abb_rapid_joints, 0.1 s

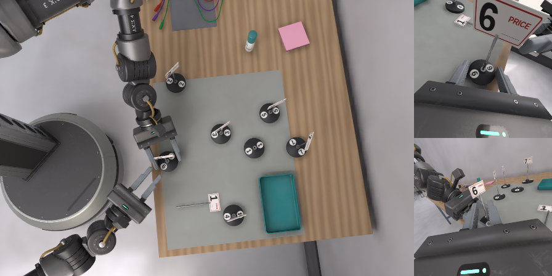R joints 60 -7 -101 65 12 17 -112, 480 308 86, 1 100 1, 100 -1 -6, 22. L joints 72 79 -120 122 11 -18 -110, 474 360 17, 71 -41 -57, -50 -87 0, 60. Torso joints 736. Camera 623 359 1037, -10 12 -99, 78 63 0
T_ROB_R: MoveAbsJ [59.6,-7.2,-100.5,64.9,11.6,17.0,-111.9], vmax, fine, tool0;
T_ROB_R: g_MoveTo 21.9;
T_ROB_L: MoveAbsJ [72.1,79.0,-120.2,121.9,10.6,-17.7,-110.1], vmax, fine, tool0;
T_ROB_L: g_MoveTo 59.6;
Set_torso [735.6];

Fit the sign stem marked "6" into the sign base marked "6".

T_ROB_R: MoveAbsJ [58.3,-4.6,-96.9,68.0,10.2,16.7,-105.3], vmax, fine, tool0;
T_ROB_L: MoveAbsJ [75.6,83.4,-117.8,126.1,4.7,-18.7,-107.7], vmax, fine, tool0;
T_ROB_L: g_MoveTo 49.6;
